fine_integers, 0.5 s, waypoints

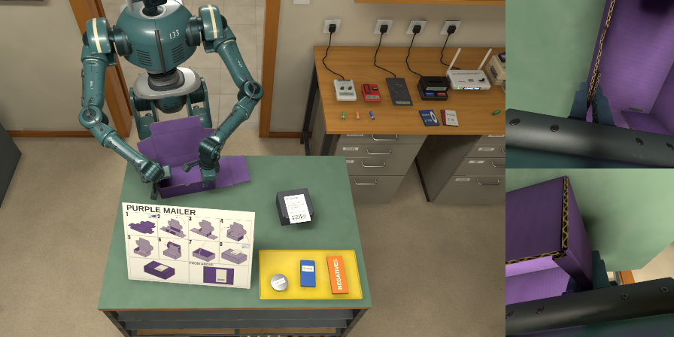R 459 -96 910, -53 3 -85, -1 -100 -3, 9. L 550 77 933, 0 -14 -99, -100 0 0, 9. Base. Camera 1459 14 2269, -57 16 -81, 24 97 2
45885,-9552,90992,-29954,-8,8537,893,55019,7741,93324,21486,-21518,1546,924,0,0,0

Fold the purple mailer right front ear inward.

45652,-9637,90281,-29813,-56,9005,460,54991,7965,93308,21458,-21502,1629,3429,27,-32,7
